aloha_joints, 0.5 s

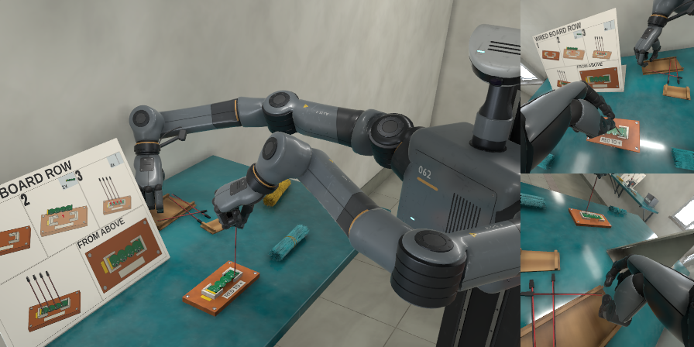R joints 59 80 -83 37 -34 87 77, 528 -550 48, -11 -3 -99, 41 91 -7, 6, tips 17 30 108, 25 62 109, 6 44 75, -13 40 67. L joints 89 22 -71 103 64 -69 81, 462 -240 155, -22 -21 -95, -88 46 10, 0, tips 17 -39 123, 24 -53 125, 6 -45 63, -14 -42 57. Torso joints 542. Camera 934 705 764, -44 -79 -42, -89 46 5
[1.549, 0.381, -1.233, 1.792, 1.123, -1.200, 1.416, 0.00, 0.017, -0.039, 0.123, 0.024, -0.053, 0.125, 0.006, -0.045, 0.063, -0.014, -0.042, 0.057, 1.023, 1.397, -1.448, 0.644, -0.593, 1.512, 1.344, 0.06, 0.017, 0.030, 0.108, 0.025, 0.062, 0.109, 0.006, 0.044, 0.075, -0.013, 0.040, 0.067, 0.542]

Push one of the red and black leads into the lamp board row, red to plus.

[1.547, 0.380, -1.235, 1.791, 1.120, -1.198, 1.417, 0.00, 0.017, -0.037, 0.123, 0.024, -0.056, 0.125, 0.006, -0.045, 0.063, -0.013, -0.042, 0.057, 0.984, 1.329, -1.456, 0.595, -0.583, 1.476, 1.347, 0.06, 0.018, 0.031, 0.108, 0.025, 0.062, 0.109, 0.006, 0.044, 0.075, -0.013, 0.040, 0.067, 0.542]
